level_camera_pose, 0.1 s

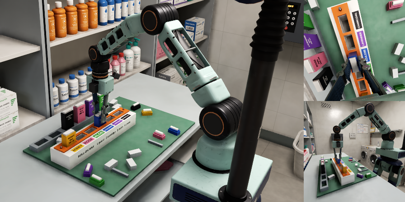R -170 733 1324, 0 100 1, 85 0 -53, 24. Base. Camera 847, 3 44 90, 100 -6 0
R457683581500600501585500447024 B500500500

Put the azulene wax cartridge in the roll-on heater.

R458685581501600501585500448043
